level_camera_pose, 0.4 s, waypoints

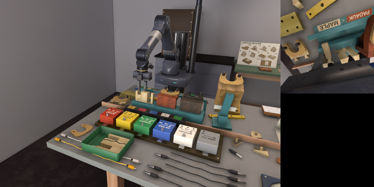R 19 450 1141, 1 100 -1, 90 -1 -44, 29. Base. Camera 578, 1 38 92, 100 -1 0
R505612535501600499590499456029 B500500500

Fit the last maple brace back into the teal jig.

R506605545501600499590499456034
